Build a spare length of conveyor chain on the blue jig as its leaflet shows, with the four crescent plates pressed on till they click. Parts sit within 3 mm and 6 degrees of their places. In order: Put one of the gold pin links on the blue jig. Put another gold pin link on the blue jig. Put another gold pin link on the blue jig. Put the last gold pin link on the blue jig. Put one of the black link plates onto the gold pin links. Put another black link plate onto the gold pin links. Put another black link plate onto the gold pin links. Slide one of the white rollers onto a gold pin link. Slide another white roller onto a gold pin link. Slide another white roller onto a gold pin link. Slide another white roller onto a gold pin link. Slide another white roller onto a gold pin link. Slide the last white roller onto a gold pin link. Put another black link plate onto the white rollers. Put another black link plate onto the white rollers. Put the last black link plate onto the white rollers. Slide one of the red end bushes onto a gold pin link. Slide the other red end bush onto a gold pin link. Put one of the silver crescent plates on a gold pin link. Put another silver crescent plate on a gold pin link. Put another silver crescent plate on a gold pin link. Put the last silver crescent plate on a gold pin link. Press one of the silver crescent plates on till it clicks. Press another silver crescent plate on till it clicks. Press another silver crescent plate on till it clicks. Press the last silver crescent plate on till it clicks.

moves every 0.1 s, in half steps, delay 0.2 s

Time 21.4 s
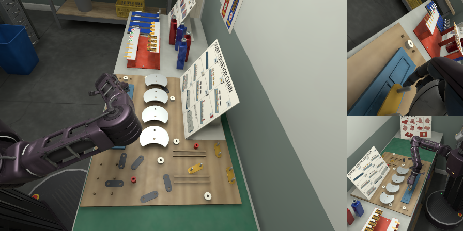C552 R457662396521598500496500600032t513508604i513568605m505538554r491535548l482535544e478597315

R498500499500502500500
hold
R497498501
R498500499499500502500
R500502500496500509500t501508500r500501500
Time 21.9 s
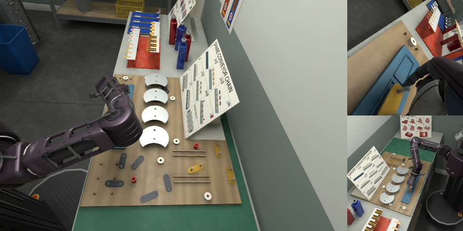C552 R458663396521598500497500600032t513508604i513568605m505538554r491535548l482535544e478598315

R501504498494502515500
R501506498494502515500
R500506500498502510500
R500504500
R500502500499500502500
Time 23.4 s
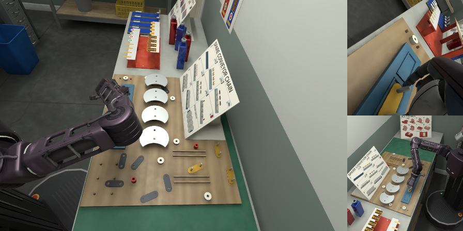C552 R458665396522597501498499600032t513508604i513568605m505538554r491536548l482535544e478599316

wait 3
R496500498
hold
R498500499
hold
hold
Rt500504500i500496500
Rt499500500i500499500
Rt500498500i500502500
Rt500496500i500504500
Rt500492500i500509500m500499502r500500501l500500501
Rt500494500m500499504r500498503l501498502
Ri500505500m500499506r500498503l500498505
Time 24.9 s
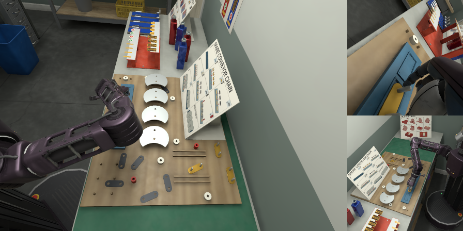C552 R458665396522597501498499600037t513506604i513572605m505538554r491536548l482535544e478599316

Ri500501500m500500505r500500502
R497496501m500500504r500500502l500500503
R497488501t500501500
R498476499r500500502l501500502
R499462497
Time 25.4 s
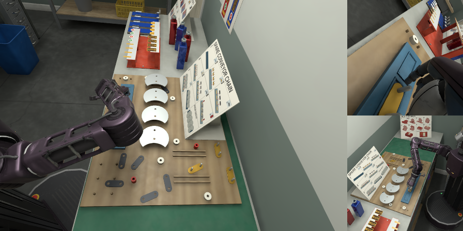C552 R458665396522598501498499600044t513500604i513578605m505537562r491534552l482533548e478599316

R505456487499500497500r500500502
R519458471500500496500
R539468449500500494500
R556478428499500491500r500500501
R566486415500500489500e513504397
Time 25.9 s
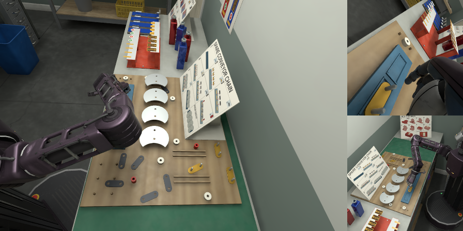C552 R462655390525597501498499600044t513501604i513578605m505537562r491534554l482533550e479594307

R568490411498500488500e508510393
R573490416499500487500
R579492421499500487500e502542399
R585494427500500485500e497548405
R592496432498502484500e491542418
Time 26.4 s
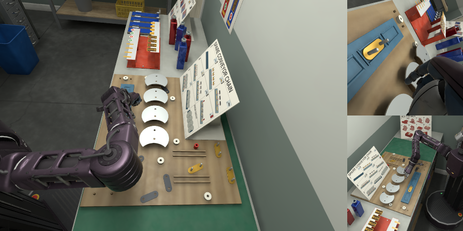C552 R481652368535594502498499600044t513501604i513578605m505537562r491534555l482533550e481599280

R592498441499502482500
R595500445499500482500
R599498444499500482500
R599498444499500482500
R601500447500500480500
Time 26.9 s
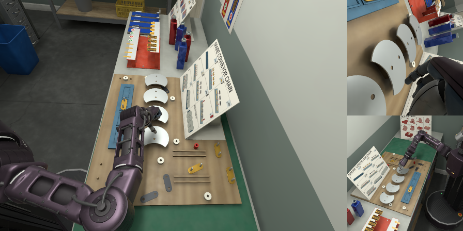C552 R506652352548588501498500600044t513501604i513578605m505537562r491534555l482533550e478609263

R603502452500500480500
R605502457500500480500
R605502457500500480500
R601502460500500480500
R602502465501500481500
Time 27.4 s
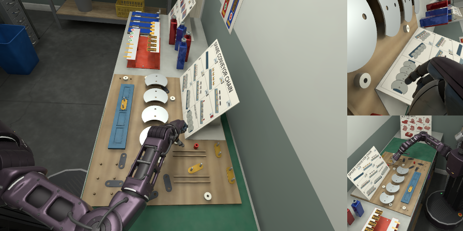C552 R534652339561579501498500600044t513501604i513578605m505537562r491534555l482533550e476614258

R594504479501500481500
R582506496500500485500
R573508513498500488500
R563510526499500491500
R552510531501500492500
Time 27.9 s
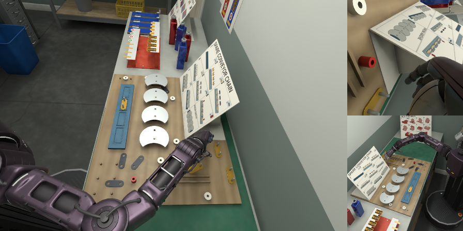C552 R558653334571570501498500600044t513501604i513578605m505537562r491534555l482533550e480613267

R543506527500500494500
R527504518500500496500
R509502510
R498498504501500498500
hold
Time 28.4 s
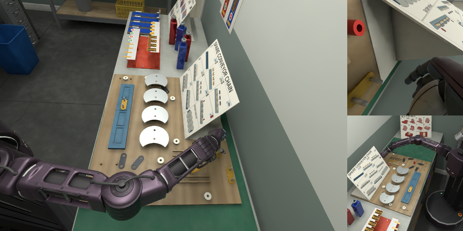C552 R568656339574567501498501600044t513501604i513578605m505537562r491534555l482533550e483616279

hold
hold
hold
R495498502
hold
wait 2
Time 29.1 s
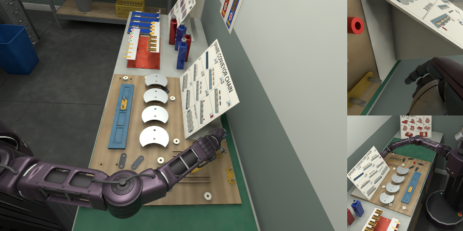C552 R568655340574567502498500600044t513501604i513578605m505537562r491534555l482533550e483615278

R497506501
R497516501
R497526503e501506507
R497534503
R497534501500502500500
R497532501
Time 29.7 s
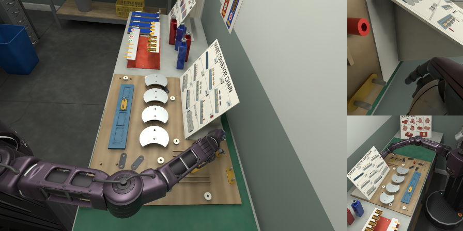C552 R568660340574567502498500600044t513501604i513578605m505537562r491534555l482533550e483617280

R496528500
R496524500
R497518501
R497512501
R497504501
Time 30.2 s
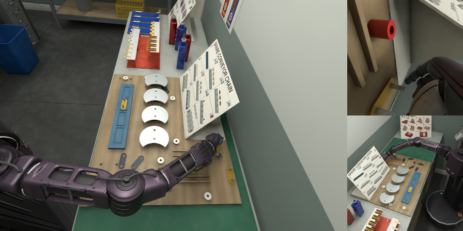C552 R568668340574567501499500600044t513501604i513578605m505537562r491534555l482533550e484621281

hold
R496498500
hold
hold
Rt500505500i500495500
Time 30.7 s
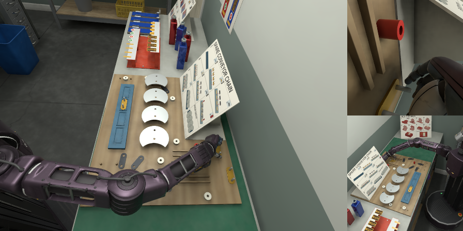C552 R568669340574567501498500600044t513501604i513578605m505537562r491534555l482533550e484621281

hold
hold
Rt500504500i500495500
hold
Rt500504500i500495500
Ri500495500
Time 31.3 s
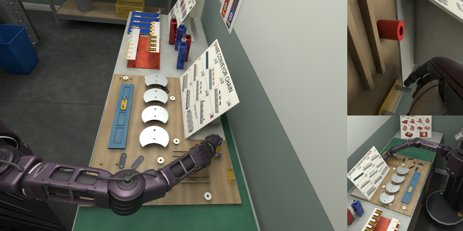C552 R568669340574567501498500600035t513507604i513572605m505537562r491534555l482533550e484621281

Rt500499500i500499500
Rt500504500i500495500m500500499r500500499l500500499
Rt500507500i500493500m500500497r500500498l500500498
Rt500509500
Ri500492499m500500497r500500498l501500498
Rm500500497r500500498l501500498
Ri501492499r500500498
Rm500500497r500500498l500500498
hold
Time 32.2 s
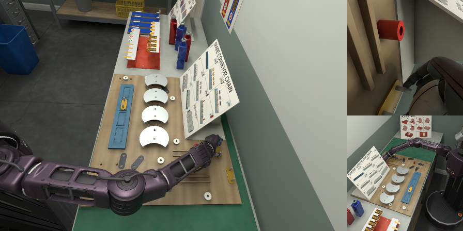C552 R568669340574567501499500600031t512508605i512568605m505537557r492534552l483533547e484621281

R496492498m500500498r500500498l500500498
R496484498
R496472500
R496462500
R496450500
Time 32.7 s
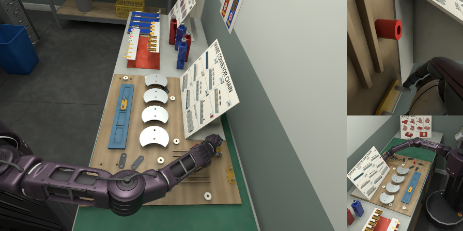C552 R568667340574567501499500600031t512508605i513568605m505537555r492534549l482533545e484620280

R494444500
R478446500
R460450496
R431462495500498500500
R406472497e478496423
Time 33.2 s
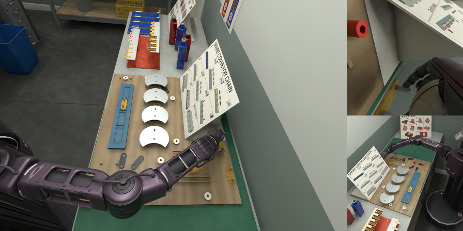C552 R566655340574567501499500600031t512508605i513568605m505537555r492534549l482533545e482613275

R390482508t501508499m500501499r500501499l500501499
R390486519
R393492537
R396494552
R396498560
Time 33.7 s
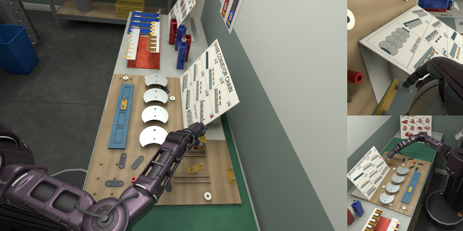C552 R541649342575567502498500600032t513508604i513568605m505538554r492535548l482534544e477614261

R398498561
R400498562
R401500565e516482550
R404500568500498500500e516474565
R405500571e516476576
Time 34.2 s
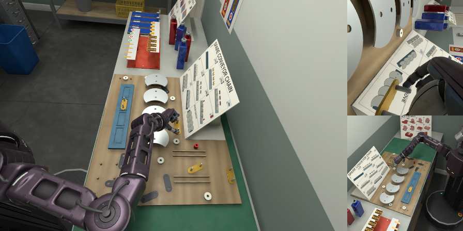C552 R516649357574567502498500600032t513508604i513568605m505538554r492535548l482534544e480611269

R407500571e513478588
R406502573e507470596
R407500571e500472604
R407500571e492474607
R410502570e482472610
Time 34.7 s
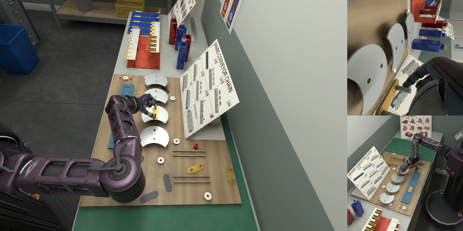C552 R492649376574567502497500600032t513508604i513568605m505538554r492535548l482534544e483604293

R418502570500498500500e468454606
R431502566e459448598
R444502561e461466583
R453504560e462480575
R459504561e458478569
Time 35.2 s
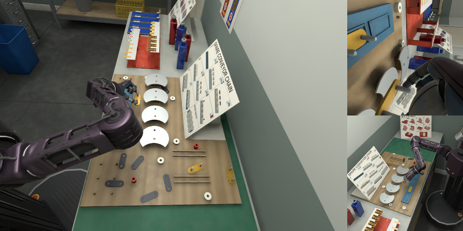C552 R472650394575567502496500600032t513508604i513568605m505538554r492535548l482534544e475595320

R460504559e458486565
R460504559t499508500r500501500l500501500e460498559
R461506557
R462508554
R469514543
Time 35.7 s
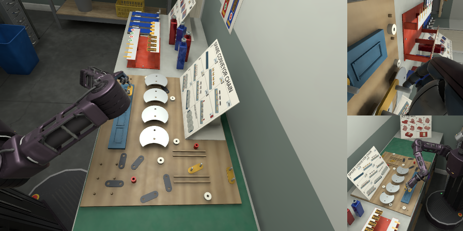C552 R462652410574567502497501600032t513508604i513568605m505538554r492535548l482534544e465593337

R479522530
R487534516
R493540506
R497536501
R498528499e500514506
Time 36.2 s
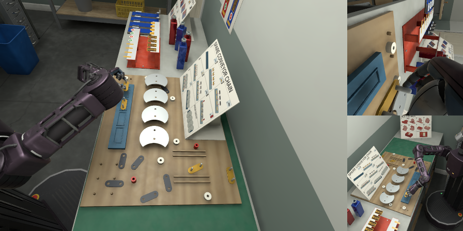C552 R456658418574567502496501600032t512508605i513568605m505538554r492536548l482535544e461599345

R498514499e498504504
R496504498
hold
hold
hold
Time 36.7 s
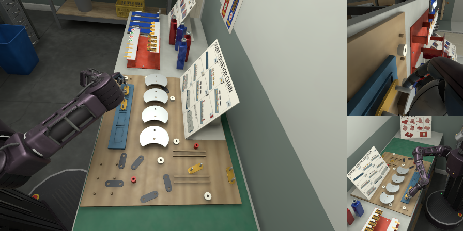C552 R456663418574567503496500600032t512508605i513568605m505538554r492536548l482535544e460601346

hold
R499498497
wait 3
R498500499497502507500
R498500499496504514500
R499502497495504517500
